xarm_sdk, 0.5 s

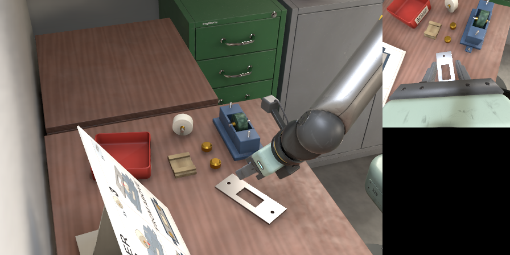R 478 -15 81, 27 -55 -79, -90 -43 0, 46. Camera 807 679 774, -22 -76 -61, -96 28 0
arm.set_servo_cartesian([477.6, -14.9, 80.9, -179.7, -38.0, -64.7])
arm.set_gripper_position(359)

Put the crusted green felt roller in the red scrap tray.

arm.set_servo_cartesian([455.0, -108.5, 105.1, -179.7, -37.1, -78.2])
